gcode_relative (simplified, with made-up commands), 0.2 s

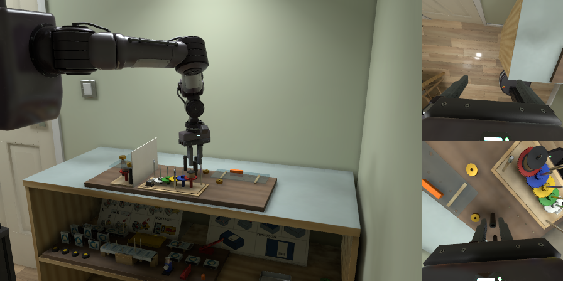R 552 -333 74, -1 0 -100, -76 65 0, 26. L 481 420 290, 0 0 -100, 0 -100 0, 110. Base. Camera -648 -799 497, 92 31 -25, 32 -95 0

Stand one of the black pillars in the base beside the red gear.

T1 G91 G1 X-0.4 Y-0.2 Z0.0 A0.1 B-0.2 C0.0 S26.0
T2 G91 G1 X-0.3 Y0.0 Z0.2
